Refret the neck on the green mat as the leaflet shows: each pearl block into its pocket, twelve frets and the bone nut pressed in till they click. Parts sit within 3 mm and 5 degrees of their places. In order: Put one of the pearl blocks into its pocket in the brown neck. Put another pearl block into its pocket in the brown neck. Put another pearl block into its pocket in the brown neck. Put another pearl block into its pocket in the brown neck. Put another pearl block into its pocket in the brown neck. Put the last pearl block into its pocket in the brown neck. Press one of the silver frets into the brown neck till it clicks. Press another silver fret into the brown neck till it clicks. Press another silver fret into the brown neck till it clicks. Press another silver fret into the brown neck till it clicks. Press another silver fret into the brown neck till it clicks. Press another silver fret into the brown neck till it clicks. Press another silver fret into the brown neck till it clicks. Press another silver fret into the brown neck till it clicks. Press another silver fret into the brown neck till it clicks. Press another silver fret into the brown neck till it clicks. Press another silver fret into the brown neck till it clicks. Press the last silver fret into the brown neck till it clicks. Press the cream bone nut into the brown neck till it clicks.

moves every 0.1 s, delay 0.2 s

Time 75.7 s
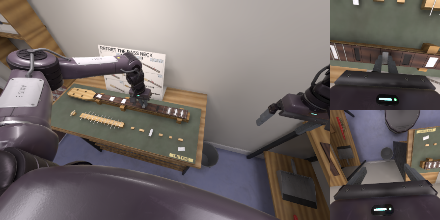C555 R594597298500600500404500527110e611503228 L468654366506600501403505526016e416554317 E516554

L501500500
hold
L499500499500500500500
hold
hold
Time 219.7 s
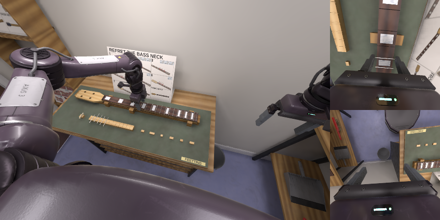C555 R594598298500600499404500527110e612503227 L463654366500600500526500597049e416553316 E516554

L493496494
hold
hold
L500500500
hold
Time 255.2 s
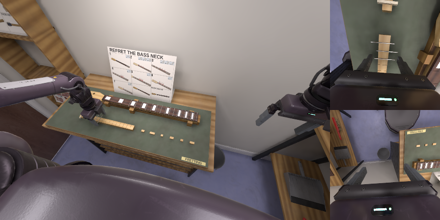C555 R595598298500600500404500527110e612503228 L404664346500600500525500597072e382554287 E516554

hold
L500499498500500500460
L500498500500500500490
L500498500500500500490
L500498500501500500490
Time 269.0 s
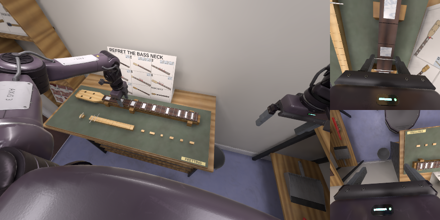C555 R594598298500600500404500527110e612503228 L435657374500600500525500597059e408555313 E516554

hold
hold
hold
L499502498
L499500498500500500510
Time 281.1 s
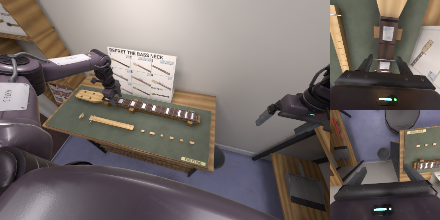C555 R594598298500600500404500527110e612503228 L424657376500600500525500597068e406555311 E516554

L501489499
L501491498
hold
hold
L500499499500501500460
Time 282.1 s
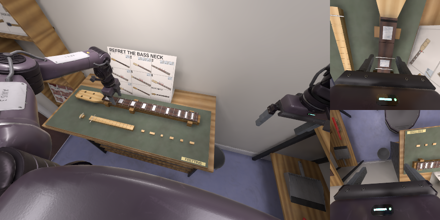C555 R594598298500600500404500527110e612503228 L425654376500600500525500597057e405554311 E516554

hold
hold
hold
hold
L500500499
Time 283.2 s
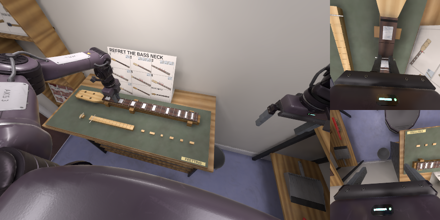C555 R594598298500600500404500527110e612503228 L424655377501600500525500597020e405554312 E516554

hold
L500502498500500500500
L500496498
L499494498
L499492497e500495501
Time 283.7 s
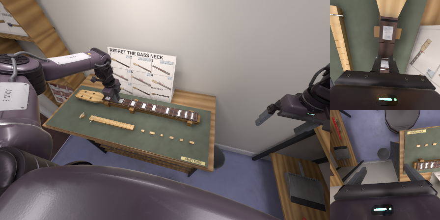C555 R594598299500600500404500527110e611503229 L425655377500600500525500597020e405555312 E516554

L496493493e498493499
L491495489500500500540e493497496
L484497484500500500540
L477499480500500501540
L471500475500500501540
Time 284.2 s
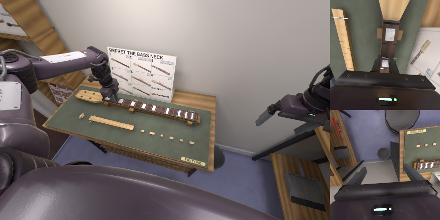C555 R594598298500600500404500527110e612503228 L421653373500600500525500597020e400552307 E516554

L467500469500500501534
L464501466
L464504466500500499500
L468507469
L473509474
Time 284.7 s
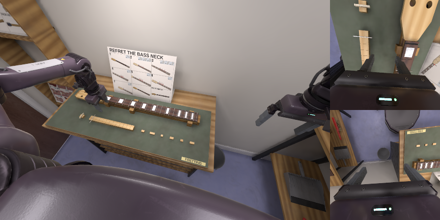C555 R594598298500600500404500527110e612503228 L406653360499600500525500597068e388552295 E516554

L479509481
L485508485
L491506490
L496503495
L499501497
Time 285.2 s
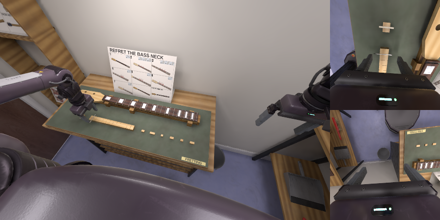C555 R595598298500600500404500527110e612503228 L392658348500600500525500597072e380553283 E516554

hold
L501499499
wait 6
L501499499
hold
hold
L502503499
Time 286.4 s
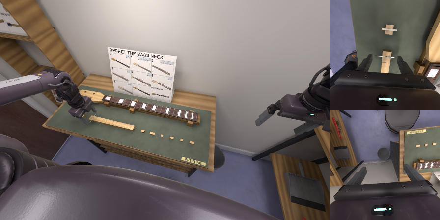C555 R595598298500600500404500527110e612503228 L391659347500600500525500597072e380553283 E516554

L503508499
L502509499
L501508499
hold
hold
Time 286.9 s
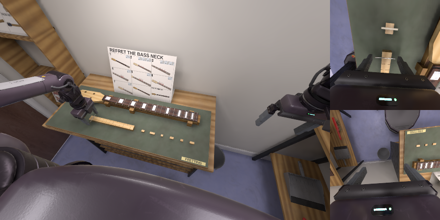C555 R595598298500600500404500527110e612503228 L392663347500600500525500597072e381554284 E516554

L500499498500500500460
L500499498500500500460
L501499499500500500460
L501499499500500500460
L501499499500500500460
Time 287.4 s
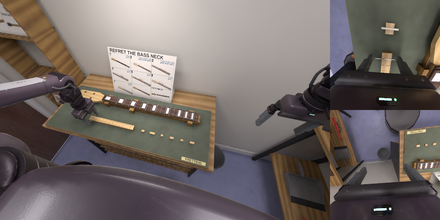C555 R595598298500600500404500527110e612503228 L392664347500600500525500597063e381554285 E516554

L501499499500500500490
L501498499500500500490
L501496499501500500490
L501494500
L504488503500500500500
L508483509
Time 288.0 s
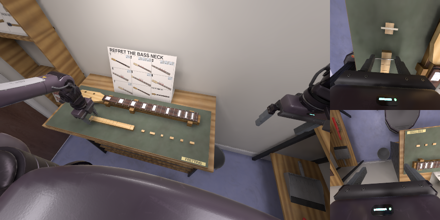C555 R595598298500600500404500527110e612503228 L392663347500600500525500597059e381554284 E516554

L513481517
L518482525e514493524
L524485534
L528489540
L529494539
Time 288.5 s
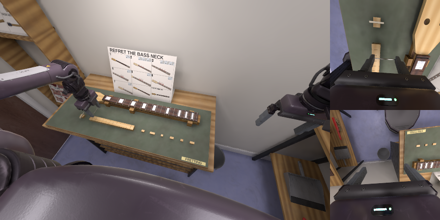C555 R595598298500600500404500527110e612503229 L399654357500600500525500597059e384552290 E516554

L527498536
L522499529
L516500521
L509501512
L504501505
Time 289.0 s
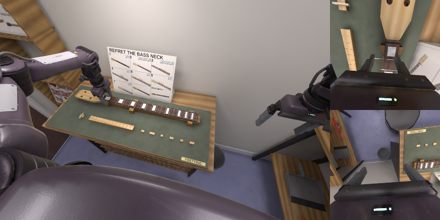C555 R594598298500600500404500527110e612503228 L412653376500600499525501597059e400553307 E516554

L502500501
hold
hold
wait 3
L499503499
L499507499
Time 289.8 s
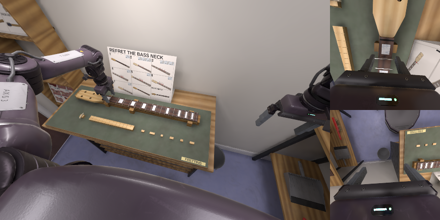C555 R594598298500600500404500527110e612503228 L414654379500600500525500597059e405554311 E516554

L499507499
L500504498
L502501498
L503500497
L500500498
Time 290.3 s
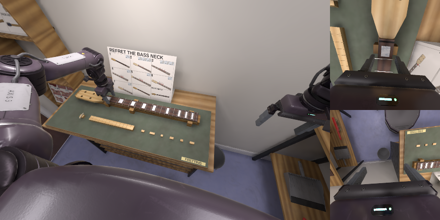C555 R594598298500600500404500527110e612503228 L413656379500600500525500597059e406555311 E516554

L499500499
L500501499
L500502498
L500504498
L500505498
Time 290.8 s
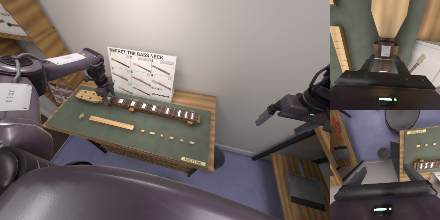C555 R594598298500600500404500527110e612503228 L414657380500600500525500597059e406556312 E516554

hold
hold
L500503498
L500500498500500500510
L500499498500500500509
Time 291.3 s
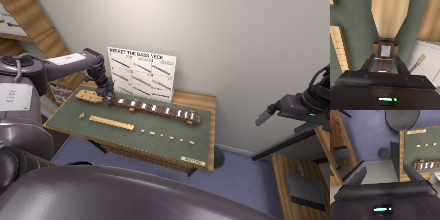C555 R594598298500600500404500527110e612503229 L414657380500600500525500597059e406556312 E516554

hold
hold
L500498498
L501493498
L501489498
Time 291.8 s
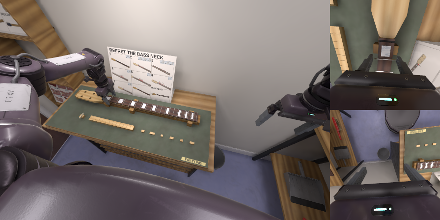C555 R594598298500600500404500527110e612503228 L414657379500600500525500597068e406556311 E516554

hold
L500497499
L500499499500500500460
L501499499500500500460
L501499498500500500460
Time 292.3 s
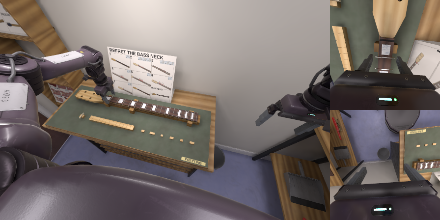C555 R594598298500600500404500527110e612503228 L414654379500600500525500597068e405554311 E516554

hold
hold
L500499499500500500466
hold
hold
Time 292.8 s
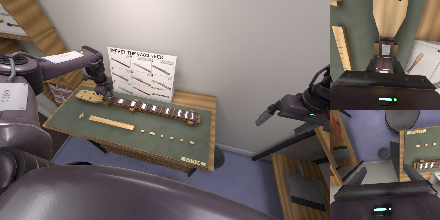C555 R594598298500600500404500527110e612503228 L414654379500600500525500597033e405554311 E516554

hold
L501501498
L501504498
L500506498
L500508498
L500509498
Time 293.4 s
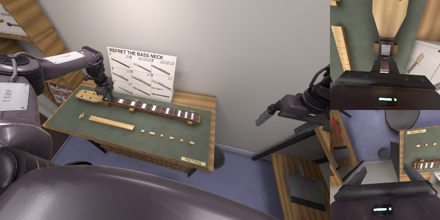C555 R594598298500600500404500527110e612503228 L414655379500600500525500597020e405555312 E516554

hold
hold
L500501498
L500496498e501494502
L499493498e500494502
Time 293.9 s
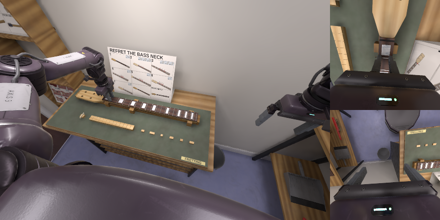C555 R594598299500600500404500527110e611503229 L414655380500600500525500597020e406555313 E516554

L498492497
L494493492
L489495489500500500532
L480497486
L472499482
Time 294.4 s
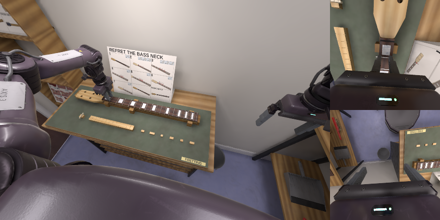C555 R594598298500600500404500527110e612503228 L412652378500600500525500597020e402552309 E516554

L464500476501500501500
L460500472
L458500471
L458502471499500499500
L461506473
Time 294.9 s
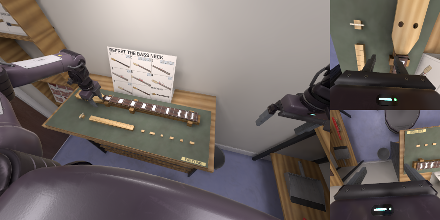C555 R594598298500600500404500527110e612503228 L394653366499600501525500597052e389552296 E516554

L466509476
L474510481
L481509486
L488507491
L495504495
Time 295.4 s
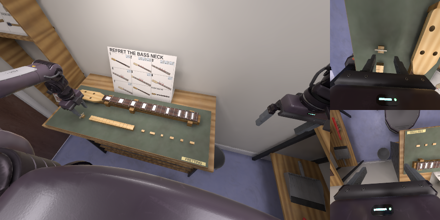C555 R595598298500600500404500527110e612503228 L376657355500600500525500597052e383553289 E516554

hold
hold
hold
L500499498
hold
hold
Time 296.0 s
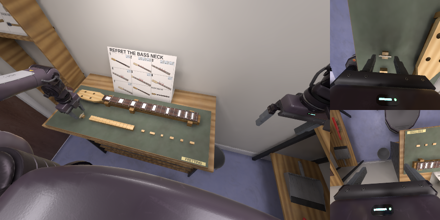C555 R595598298500600500404500527110e612503228 L373659353500600500525500597052e383554288 E516554

hold
L501503499
L502507498
L501508498
L501507499
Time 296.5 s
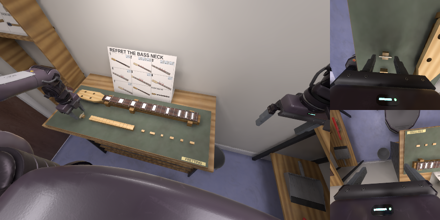C555 R595598298500600500404500527110e612503228 L373661352500600499525501597052e383554288 E516554

L500504499
hold
hold
L501498498501500500460
L501499499501500500460
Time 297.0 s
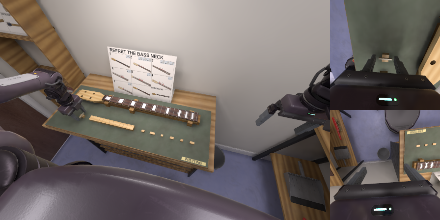C555 R595598298500600500404500527110e612503228 L373663352500600499525501597052e384555289 E516554

L501499499500500500460
L501499498500500500460
L501499498500500500490
L501499499500500500490
L501498499500500500490
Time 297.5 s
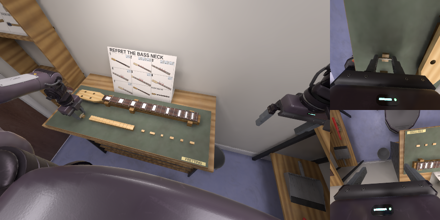C555 R595598298500600500404500527110e612503228 L373663352500600500525500597039e383555289 E516554

L501497499
L501495499
L503490501
L507484505
L512482510
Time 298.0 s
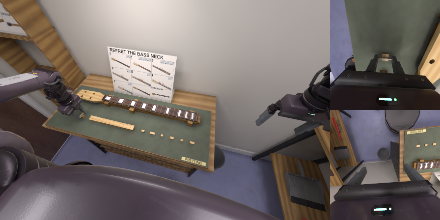C555 R595598298500600500404500527110e612503228 L373662353500600500525500597039e383555288 E516554

L517481516
L523482523500500501500
L528485528500500502500
L533490531500500501500
L534495532500500499500e531500534
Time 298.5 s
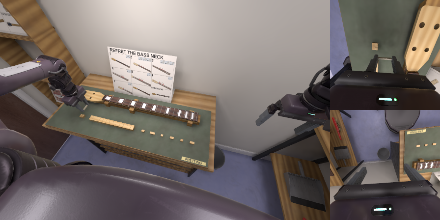C555 R595598298500600500404500527110e612503228 L383652364499600500525500597039e388553296 E516554

L531498530e534501532
L527498526
L522499519
L516498514
L509498508
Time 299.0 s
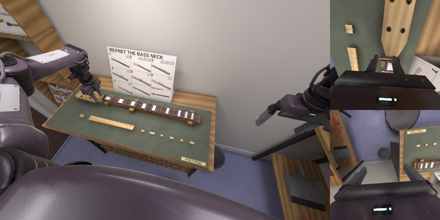C555 R594598298500600500404500527110e612503228 L398651378500600500525500597039e401553308 E516554

L505499503
hold
hold
hold
hold
hold
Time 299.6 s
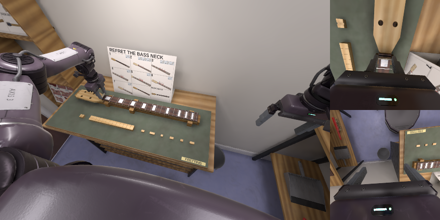C555 R594598298500600500404500527110e612503228 L401651382500600500525500597039e407554312 E516554

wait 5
L501503497
L501507497
L500506498
L500504499
L502501498
L503500497
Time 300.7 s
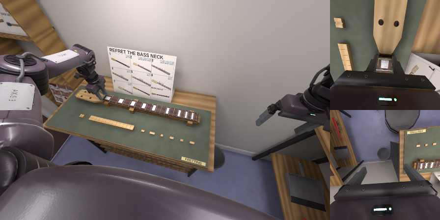C555 R594598298500600500404500527110e612503228 L401654382500600500525500597039e407556312 E516554

L502499497
L501500497
L501501497
L501502497
L502504497
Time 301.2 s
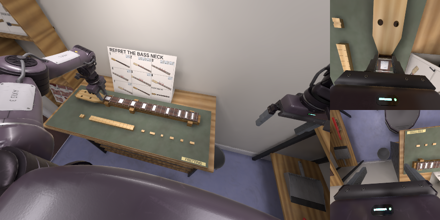C555 R594598298500600500404500527110e612503228 L402655382500600500525500597039e408556312 E516554

L502507497
L502508497
hold
hold
L501503497
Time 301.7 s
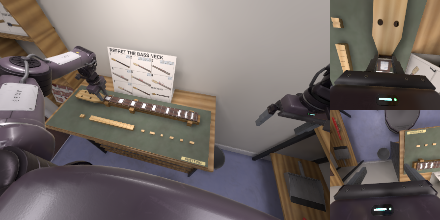C555 R594598298500600500404500527110e612503229 L401655383500600501525499597039e408557314 E516554

L501500497500500500510
L502499497500500500509
hold
hold
hold
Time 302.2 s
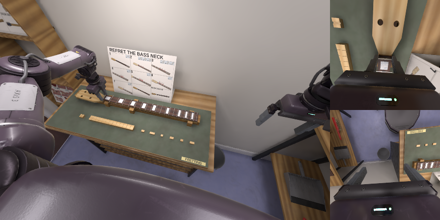C555 R595598298500600500404500527110e612503228 L402655382499600500525500597040e408557313 E516554

L500496498
L500493498
L499486497
L499479496
L495470491
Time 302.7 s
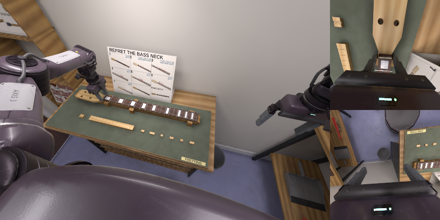C555 R594598298500600500404500527110e612503228 L402654382500600500525500597048e407555312 E516554

L490463485500500501500
L483461477
L478464470500500499500
L475471465
L474479465
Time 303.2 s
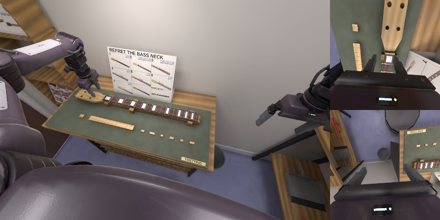C555 R594598298500600500404500527110e612503228 L395636374499600500525500597048e392546300 E516554

L478487471
L484493478
L491497486
L496499492
L499499496
